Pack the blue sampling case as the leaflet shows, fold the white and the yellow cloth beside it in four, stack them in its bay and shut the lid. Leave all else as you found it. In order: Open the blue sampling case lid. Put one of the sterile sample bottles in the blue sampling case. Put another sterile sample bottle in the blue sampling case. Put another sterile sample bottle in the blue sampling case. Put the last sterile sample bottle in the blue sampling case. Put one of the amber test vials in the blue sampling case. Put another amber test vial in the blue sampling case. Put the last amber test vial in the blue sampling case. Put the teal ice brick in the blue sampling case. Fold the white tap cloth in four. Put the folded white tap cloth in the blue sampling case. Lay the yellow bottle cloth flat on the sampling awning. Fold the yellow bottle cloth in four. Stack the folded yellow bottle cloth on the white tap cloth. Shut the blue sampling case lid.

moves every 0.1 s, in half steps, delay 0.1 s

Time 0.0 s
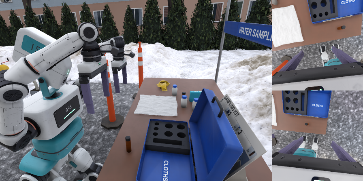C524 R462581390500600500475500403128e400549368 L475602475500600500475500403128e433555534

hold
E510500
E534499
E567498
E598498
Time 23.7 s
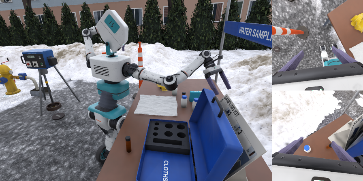C524 R638620483534578447416500445128e554604493 L452582678500600500581500441128e383535659

R503498472499508498500
R502500484
hold
R500500500
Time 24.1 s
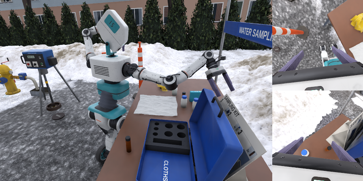C524 R639620476532577444413500450128e554604493 L452582678500600500581500441128e383535659

hold
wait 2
R497494514502500499460
R494488531506498498460
R492482547509496496460
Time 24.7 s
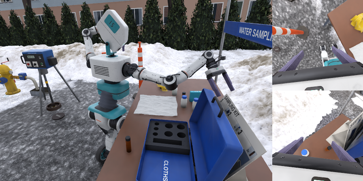C524 R638620477532577444413500450128e554604493 L452582678500600500581500441128e383535659

R490476559513496494500
R487472571515496494460
R485470576517496493460
R487472566515496495500
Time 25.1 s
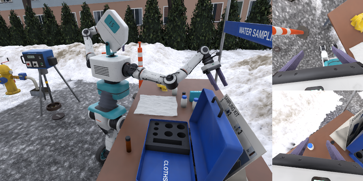C524 R636615490537580453415509448071e555602494 L452582678500600500581500441128e383535659

R491478554512498497500e503474501 Le501500502
R492482547509498496500e498470496 Le501500502
R492482551509496496500e498472496 Le500500500
R493480549511496495500e501478502
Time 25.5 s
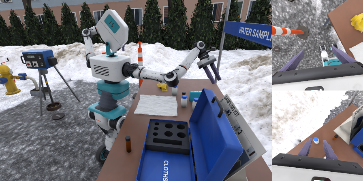C524 R634609503541582461417517447050e555598494 L453582678500600500581500441128e383535660

R491480545509496496500e502480504 Le498498501
R491482545509498496500e502480504 Le500502500
R491484550510498498500e502482506 Le500504500
R493480549512496497500e504484509
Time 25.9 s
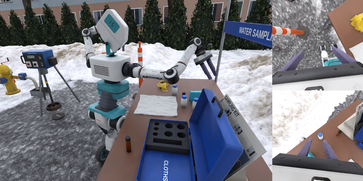C524 R632606512544583467419522446050e556593495 L452582678500600500581500441128e382535660

R492480547511496495500e505490511
R491480545509496496500e503484507 Le498500501
R491480545509498496500e503482507 Le500504500
R493478549509498496500e497472503
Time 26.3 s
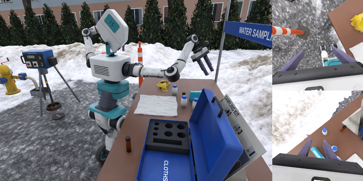C524 R630601524548585476421529447050e557590497 L452582678500600500581500441128e382535660

R491476554511496495500e489458496
R490470568513494494500e480432493
R486466578517494493500e475418498
R484464583518494492500e473420503
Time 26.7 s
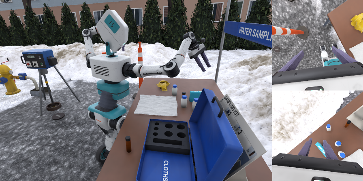C524 R628596535551584483423536448050e555580496 L453582678500600500581500441128e383536660

R484466583518494492500
R486466584518494492500
R486464584518494492500
R485466576517494495500
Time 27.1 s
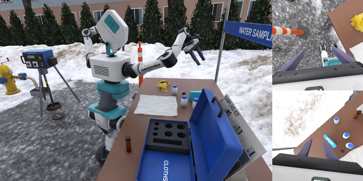C524 R624589554556582496427547450050e551566499 L452582678500600500581500441128e383536660

R487470566515494495500
R493476553513496494500
R493482540509498496500
R495490524506498498500
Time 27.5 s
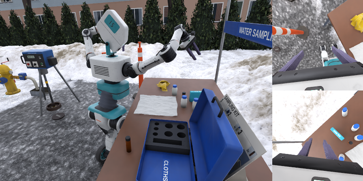C524 R621582569560580507431555453050e550559503 L452582678500600500581500441128e383536660

hold
hold
hold
hold
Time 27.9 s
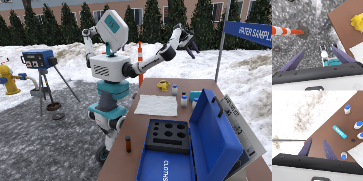C524 R621581572561579509432557454050e550558504 L452582678500600500581500441128e383536660

B498500500
B488500500
B472500500
B458500500
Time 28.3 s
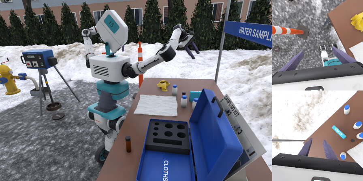C524 R619581570560579509432557454050e549558503 L451582676500600499581500441128e382536658

B451500500
B453500500
B462500501
B477500501
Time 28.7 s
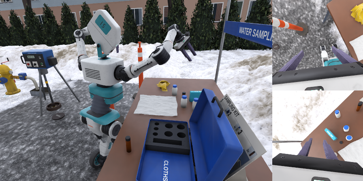C524 R606581552561579509432557454050e537558487 L438582658500600500581500441128e370536642

B493500498
B501500492
B502500482
B501500471
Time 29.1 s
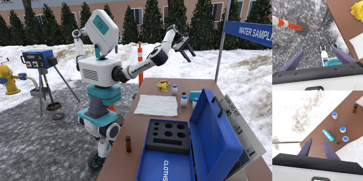C524 R605581547561579508431557455050e533558481 L438582656500600500580500440128e367536638

R497498495 L500498496 B500500461
R501500497 B500500452
B500500444
R501500497 B500500437
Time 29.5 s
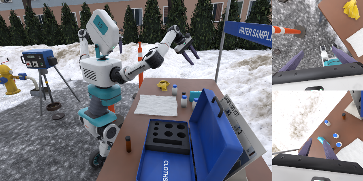C524 R603581523561579500426557464050e525558469 L452582652500600500571500430128e378536644

B499500432
R499500498 L502500499 B499500427
B500500424
B500500423
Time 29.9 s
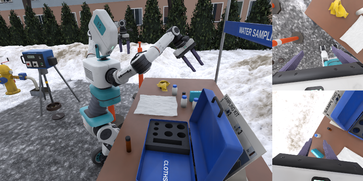C524 R594581484560579487420557481050e506559449 L474582643500600500555500416128e400536651

B500500423
B500500425
B500500428
B500500432
